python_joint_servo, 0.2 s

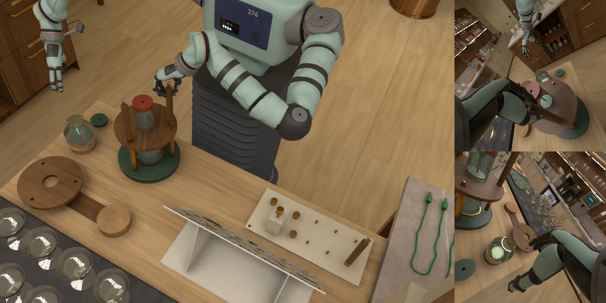R joints 37 100 -54 104 126 -38 -22, 433 -429 232, 0 0 -100, 84 54 0, 75, tips 13 -4 104, 18 83 106, 3 83 105. L joints 74 29 -56 119 90 -95 70, 356 -72 318, -5 0 -100, -54 84 2, 13, tips 14 -25 105, 18 -51 105, 4 -51 105. Torso joints 309. Base. Camera 1005 438 1115, -56 -26 -79, -51 85 8
right.servo_j([0.645, 1.750, -0.937, 1.813, 2.201, -0.658, -0.375])
right.gripper.move(0.075)
right.move_thumb(0.013, -0.004, 0.104)
right.move_index(0.018, 0.083, 0.106)
right.move_middle(0.003, 0.083, 0.105)
left.servo_j([1.298, 0.507, -0.971, 2.076, 1.570, -1.665, 1.228])
left.gripper.move(0.013)
left.move_thumb(0.014, -0.025, 0.105)
left.move_index(0.018, -0.051, 0.105)
left.move_middle(0.004, -0.051, 0.105)
torso.move(0.309)
base.move(0.000, 0.000, 0.000)

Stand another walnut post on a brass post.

left.servo_j([1.293, 0.504, -0.974, 2.073, 1.562, -1.662, 1.225])
left.gripper.move(0.000)
left.move_thumb(0.014, -0.039, 0.101)
left.move_index(0.017, -0.044, 0.104)
left.move_middle(0.004, -0.046, 0.102)
